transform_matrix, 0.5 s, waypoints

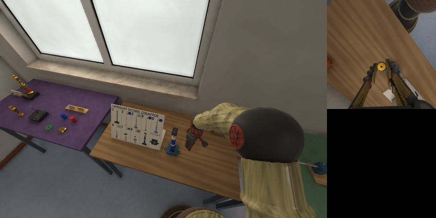R 462 258 168, 0 1 -100, -91 41 0, 26. Camera 45 233 995, 56 31 -76, 48 -88 0
matrix: -0.414 -0.910 0.004 0.462 -0.910 0.414 0.007 0.258 -0.008 -0.001 -1.000 0.168; gripper: 0.026

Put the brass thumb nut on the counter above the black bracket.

matrix: 0.571 -0.821 -0.001 0.458 -0.821 -0.571 0.001 0.279 -0.001 0.000 -1.000 0.274; gripper: 0.016
